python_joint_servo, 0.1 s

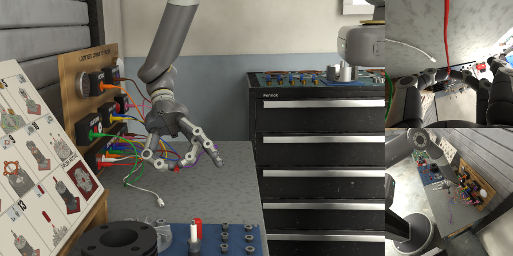R joints -13 66 -13 91 -99 -77 -24, 535 200 75, -33 60 -73, -94 -18 28, 3, tips 0 -15 159, 30 96 175, 0 11 161, -30 95 176. Torso joints 903. Base. Camera 275 1131 411, 22 -94 -24, -97 -22 -3
arm.servo_j([-0.234, 1.150, -0.233, 1.581, -1.723, -1.335, -0.426])
arm.gripper.move(0.003)
arm.move_thumb(0.000, -0.015, 0.159)
arm.move_index(0.030, 0.096, 0.175)
arm.move_middle(0.000, 0.011, 0.161)
arm.move_ring(-0.030, 0.095, 0.176)
torso.move(0.903)
base.move(0.000, 0.000, 0.000)

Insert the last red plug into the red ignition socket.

arm.servo_j([-0.184, 1.094, -0.218, 1.672, -1.612, -1.260, -0.342])
arm.gripper.move(0.000)
arm.move_thumb(0.000, 0.008, 0.142)
arm.move_middle(0.000, -0.024, 0.131)
arm.move_ring(-0.030, 0.095, 0.177)
